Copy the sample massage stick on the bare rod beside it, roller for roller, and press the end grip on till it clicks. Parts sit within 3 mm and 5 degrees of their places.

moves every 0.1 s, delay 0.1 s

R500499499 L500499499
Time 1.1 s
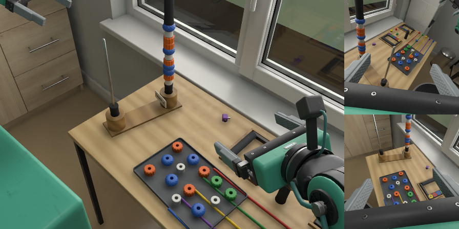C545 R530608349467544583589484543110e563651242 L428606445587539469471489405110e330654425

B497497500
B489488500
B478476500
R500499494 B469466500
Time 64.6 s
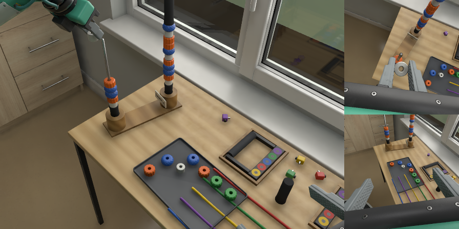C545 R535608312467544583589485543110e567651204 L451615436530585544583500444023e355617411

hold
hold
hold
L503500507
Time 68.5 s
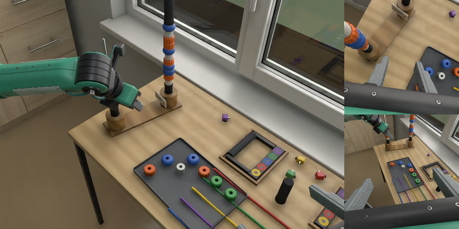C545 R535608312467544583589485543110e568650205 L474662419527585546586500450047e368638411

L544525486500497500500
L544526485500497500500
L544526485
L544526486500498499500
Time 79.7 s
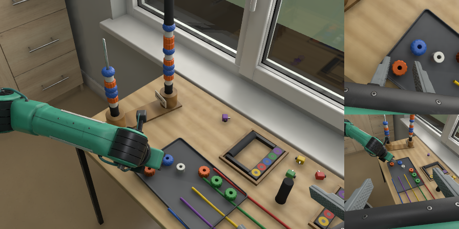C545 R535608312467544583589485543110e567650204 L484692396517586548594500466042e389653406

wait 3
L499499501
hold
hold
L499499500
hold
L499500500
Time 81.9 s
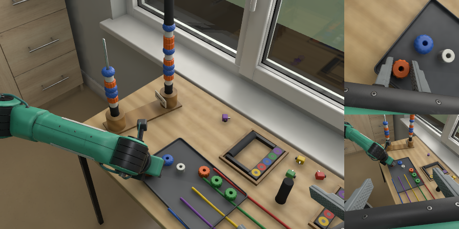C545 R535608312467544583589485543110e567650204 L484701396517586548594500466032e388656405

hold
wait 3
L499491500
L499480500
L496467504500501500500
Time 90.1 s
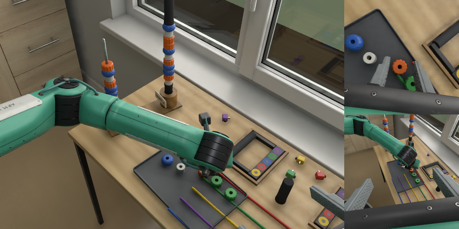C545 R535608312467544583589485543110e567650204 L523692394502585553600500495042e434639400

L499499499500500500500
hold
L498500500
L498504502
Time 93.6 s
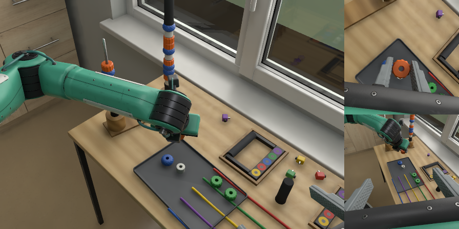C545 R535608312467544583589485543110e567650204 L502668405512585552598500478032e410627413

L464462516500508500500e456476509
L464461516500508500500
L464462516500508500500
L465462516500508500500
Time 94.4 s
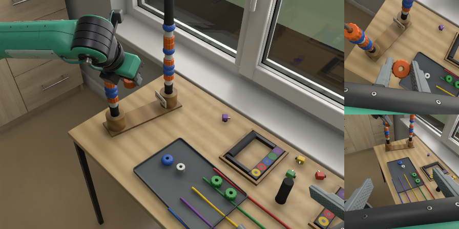C545 R535608312467544583589485543110e567651204 L472635418524584548590500456032e371610416

L465464520500507500500
L467468523500506500500
L471473524500505500500
L479482521500503500500e479493492
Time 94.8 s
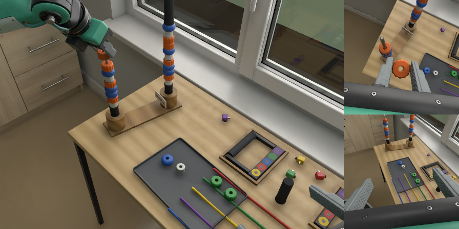C545 R534608312467544583589485543110e567651204 L457620427529585545585500447032e354606411

L487490516e487495495
L494496509501500500500e495499498
Le499501500
hold
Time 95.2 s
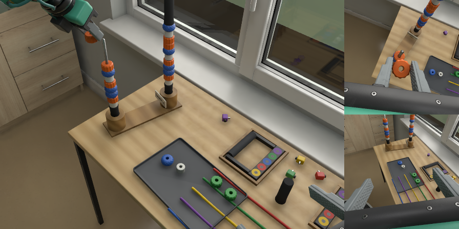C545 R534608312467544583589485543110e567651204 L451615435530585544583500445032e348604409

hold
hold
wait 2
L500498499
hold
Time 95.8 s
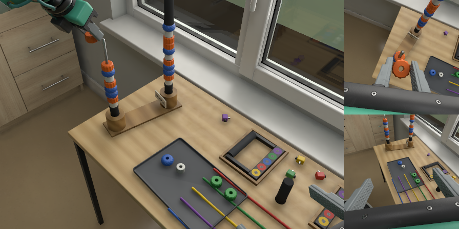C545 R535608312467544583589485543110e567650204 L451615435530585544583500445032e347604409

L500499499
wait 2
L504500506
L509501513
L511502516
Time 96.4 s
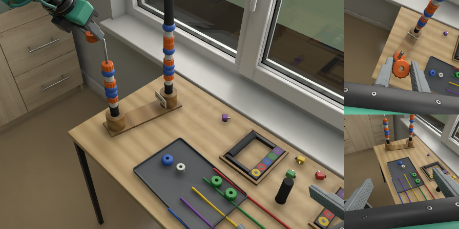C545 R534608312467544583589484543110e567650204 L452615436530585544583500445032e349604409

L509502515
L506503509
L502505503
L500506500
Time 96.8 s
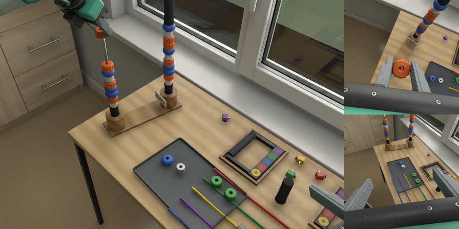C545 R535608313467544583589485543110e567650204 L456617442530585544583500445032e353605411

L499508499
L499514499
L499521499
L499529499
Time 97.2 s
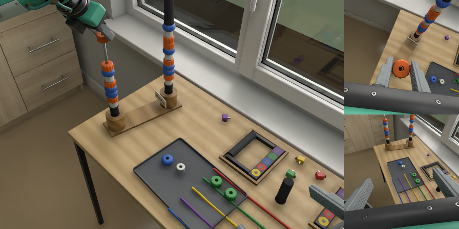C545 R535608312467544583589485543110e567650204 L456621442530585544583500445032e352606411

L500535499
L500530499
L499519499500500500515
L499508499500500500512
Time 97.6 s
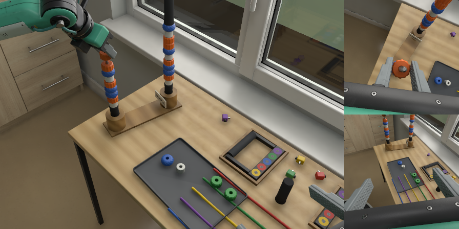C545 R535608312467544583589485543110e567650204 L456635442530585544583500445032e349611409

hold
hold
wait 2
L495496492
L490493484
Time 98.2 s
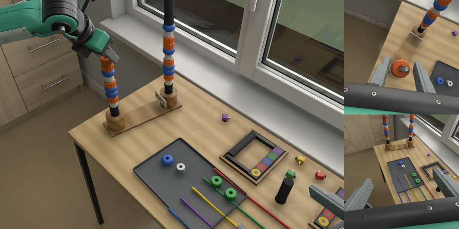C545 R535608312467544583589485543110e567650204 L456637442530585544583500445044e349611409

L486490472500502500500
L487493463500504500490
L504508462500509500500
L524524466500513501500e512504506
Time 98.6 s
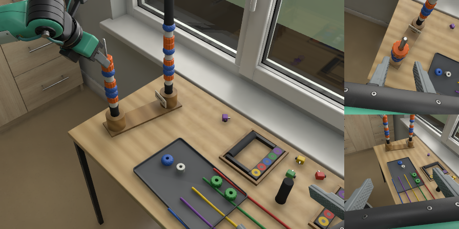C545 R534608312467544583589485543110e567650204 L451634431531584544582500442035e343610407

L536533472500516501500e523509510
L540534477500516500500
L540535479499516500500
L539534479499516500500
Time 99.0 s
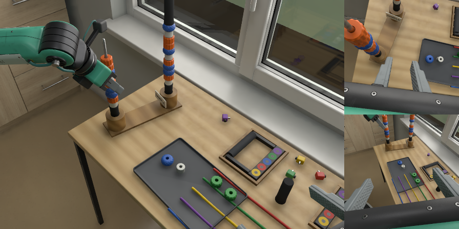C545 R535608312467544583589485543110e567651204 L465647419539585536567500426034e351614410

L539535479500516500500
L540535479500516500500
L539535480500516499500e533518504
L539535480500516499500e533516503
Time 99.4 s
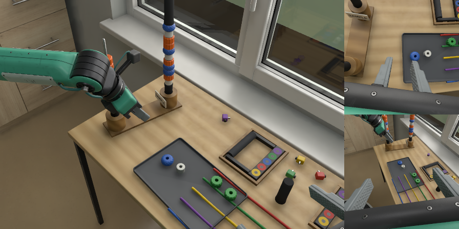C545 R535608312467544583589485543110e567650204 L482662410546585525548500412034e365623414

L538535480500515499500
L537536480500515500500
L533537483500514500500
L528536485500511499500
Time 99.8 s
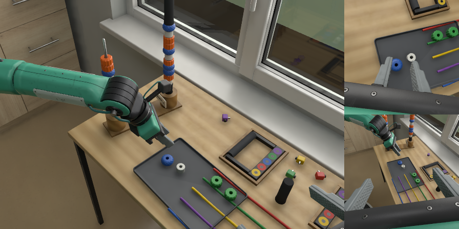C545 R535608312467544583589485543110e567650204 L499678401550585513526500403034e380630414

L518529490500507499500
L509520495500504500500
L503510498
hold
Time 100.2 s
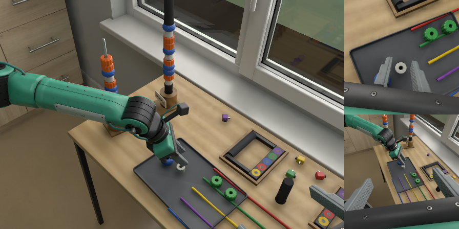C545 R535608312467544583589485543110e567650204 L508691396552585507514500401034e388637413

hold
hold
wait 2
L498499501
hold
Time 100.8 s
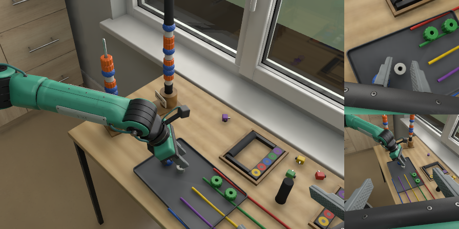C545 R535608312467544583589485543110e567650204 L508692396552585507513500401034e388638412

hold
hold
L499504499500498499500
L499508498500497499500e502503499
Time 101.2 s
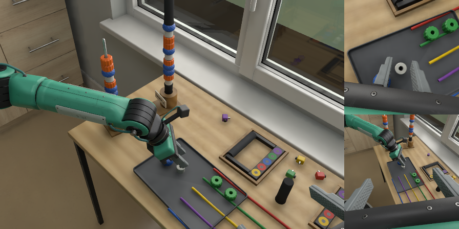C545 R535608312467544583589485543110e567650204 L508692397552585507514500401034e388638412

L499512498500497500500
L500514499501497500500
L499515499
L499512499
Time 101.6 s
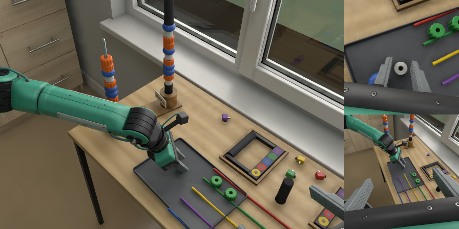C545 R535608312467544583589485543110e567650204 L508698396552585510518500402034e389640412

L499506500
hold
hold
L499499499500500500466
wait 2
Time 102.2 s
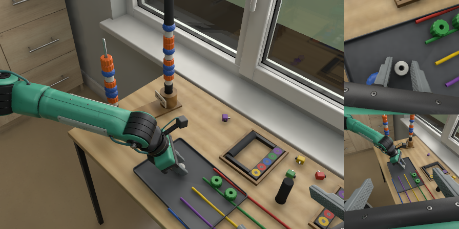C545 R535608312467544583589485543110e567650204 L508701396552585510518500402034e389642411

hold
hold
hold
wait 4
L500491500
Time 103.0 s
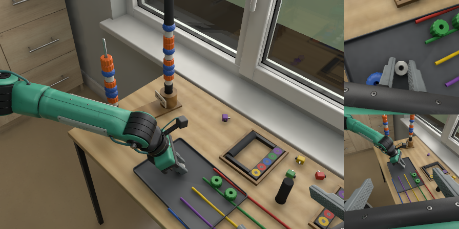C545 R535608312467544583589485543110e567650204 L508701396552585510518500402023e389642411

L499481501
L494469503500498500500
L487460506500495500500
L480455511500492500500e483477507
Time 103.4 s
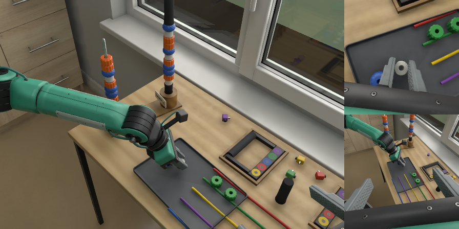C545 R535608312467544583589485543110e567650204 L507694396552585510520500402023e388639412

L475454515499489500500e480476506
L472455517499488500500e477478504
L470457517500487500500e477480502
L469457517500487500500e477479501
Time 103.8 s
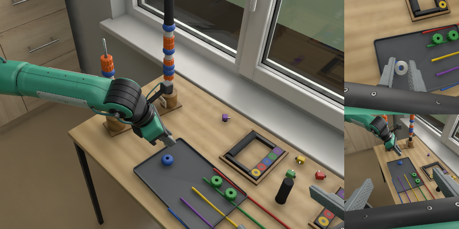C545 R535608312467544583589485543110e567650204 L497674403550585518534500406023e378629414

L469457518500487501500e477479501
L469457518500487501500e478479500
L470457518500487500500
L469457518500487500500
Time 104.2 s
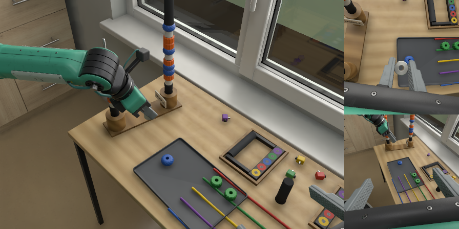C545 R535608312467544583589485543110e568651204 L484656410545585527552500414023e368620415

L469457518500486500500
L469458517500486500500
L469458517500487501500
L469458519500488501500
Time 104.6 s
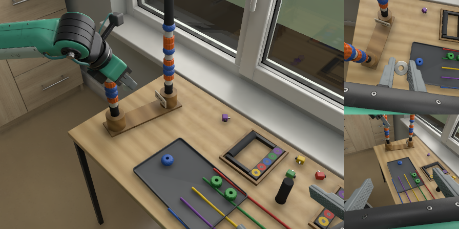C545 R535608312467544583589485543110e568651204 L471638418539585536568500427023e359612413

L469460522500488500500
L471465525500489500500e485487495
L473470526500491500500e486489495
L480480522500495500500e490493496
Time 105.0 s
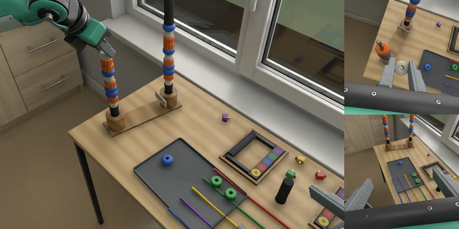C545 R535608312467544583589485543110e567650204 L458621428532585542580500440023e352606411

L488490516
L495496509
hold
L499499499500499500500
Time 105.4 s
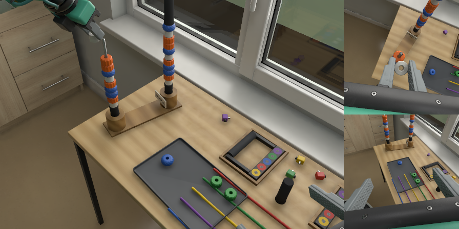C545 R534608312467544583589485543110e567650204 L452616436530585543582500443023e349604409

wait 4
L500499499
hold
L500499499
hold
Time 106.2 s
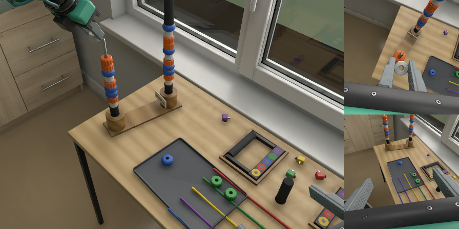C545 R535608312467544583589485543110e567650204 L452616436529585543583500444023e349604410

hold
L503499505
L507500511
L509501513
L508502512
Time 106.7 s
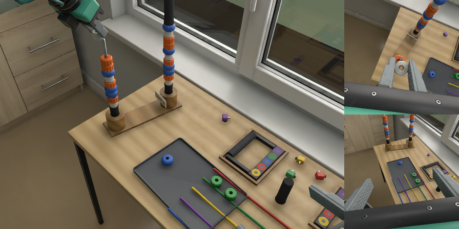C545 R535608312467544583589485543110e567650204 L454616439529585543583500444023e351604410

L505503507
L502504502
L500505500
L499507500
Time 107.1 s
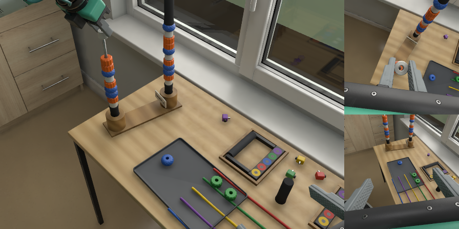C545 R535608312467544583589485543110e567650204 L456618442529585543583500444023e353605411

L499510499
L499514499
L499521499
L499526499
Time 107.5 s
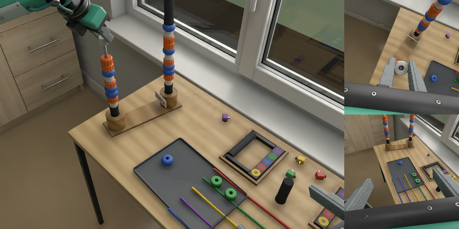C545 R535608312467544583589485543110e567650204 L456623442529585543583500444023e352607411

L499523499
L499515498501500500514
L499507498501500500513
L499501499500500500500
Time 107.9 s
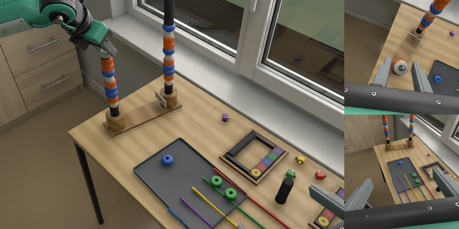C545 R535608312467544583589485543110e567650204 L456632441529585544583500444037e350610410

hold
hold
hold
L496496493
L491493485
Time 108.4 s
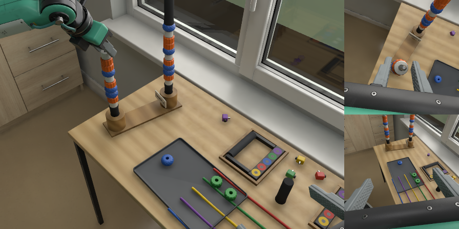C545 R535608312467544583589485543110e567650204 L456632441529585543583500444036e350610410

L485491474
L484492466500501500512
L499508465e497498499
L518527469500502500500
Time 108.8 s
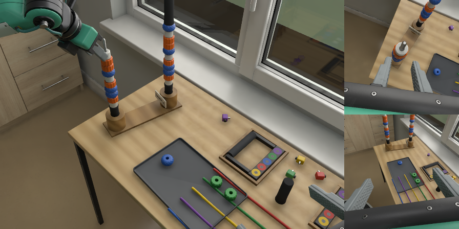C545 R534608312467544583589485543110e567650204 L450629431530585544583500444040e344609407

L530537476500503501500
L532539482499503501500
L532539484
L532538484500502499500
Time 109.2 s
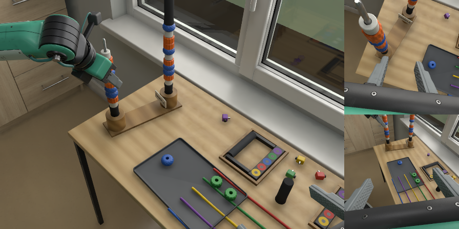C545 R535608313467544583589485543110e567650204 L461644421530585542581500441048e353613411

L533539484500503500500
L533538485500503500500e534518506
L533539485500503500500e535519504
L533539485e533520503
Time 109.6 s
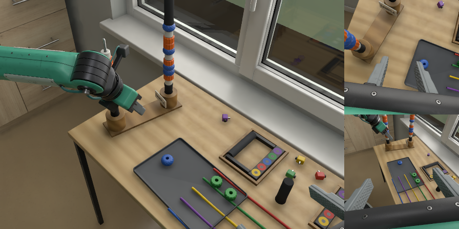C545 R535608312467544583589485543110e567650204 L476661414532586541578500438048e368622414

L532539485500502499500
L531539486500503500500
L528539487500503500500
L523538489
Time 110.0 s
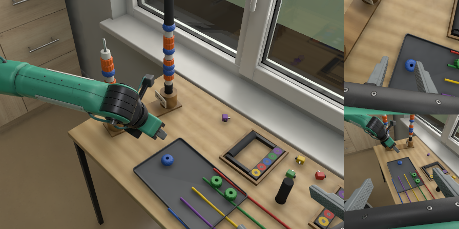C545 R535608312467544583589485543110e567650204 L490678408533586539576500435048e382631414

L514530493500501499500
L506520497
L501509499
hold
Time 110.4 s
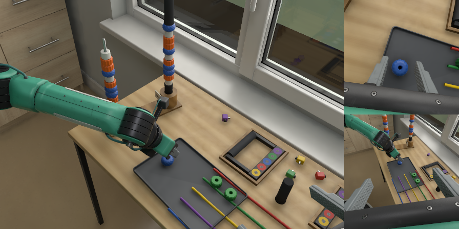C545 R535608312467544583589485543110e567650204 L497692405534586539575500434048e389638412

hold
hold
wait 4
L500504501
L500509501501500500500
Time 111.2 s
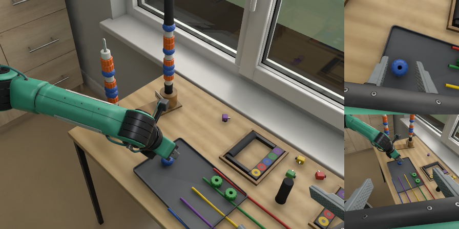C545 R535608312467544583589485543110e567650204 L498692405535585539575500434048e389639412

L500513500e502503499
L499514500
L499513500
L499511500
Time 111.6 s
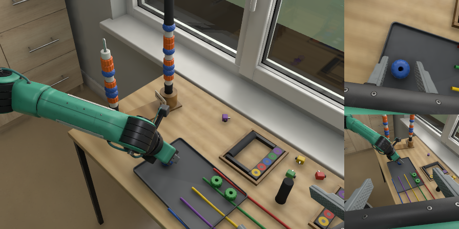C545 R535608312467544583589485543110e567650204 L498698405534585539575500434048e390640412

L499506500
hold
hold
L499499499500500500460
L499499500500500500460
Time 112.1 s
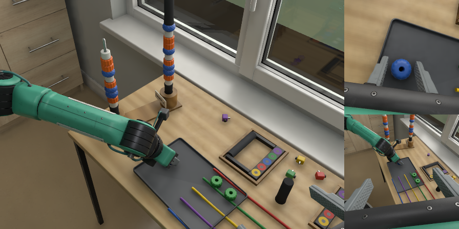C545 R535608312467544583589485543110e567650204 L498701405535585539575500434048e390642411

L499499500500500500460
L499499500500500500490
L500499500500500500490
L500499500500500500490
hold
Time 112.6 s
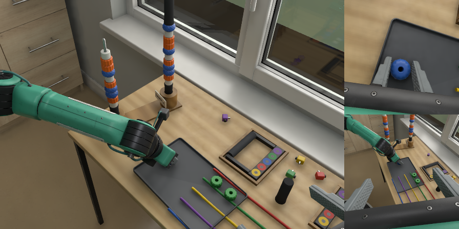C545 R535608312467544583589485543110e567650204 L498701405534585539575500434037e390642411

hold
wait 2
L499492499
L498483500
L495470502
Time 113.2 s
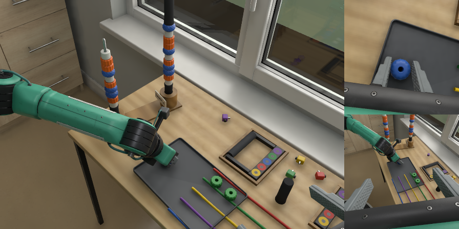C545 R535608312467544583589485543110e567650204 L498699405534585539575500434037e390642411

L491461503
L485456506500499500500e486477507
L479455509500498500500e481474507
L476455511500498500500
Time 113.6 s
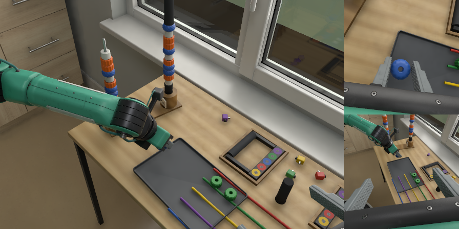C545 R535608312467544583589485543110e567650204 L493682407534585540575500434037e386634414

L475456511500498500500
L474456512500497500500
L474456511499497500500
L474457511499498500500
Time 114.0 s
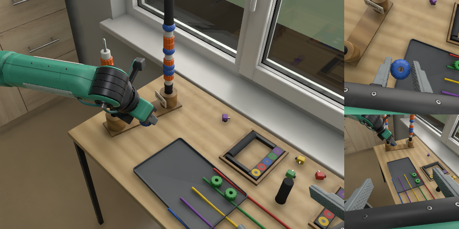C545 R535608312467544583589485543110e567650204 L482663412533585541578500437037e375624415

L474457512500498500500
L474456512500498500500e477478498
L474456511500498500500e478479497
L474457511500498500500e480482495
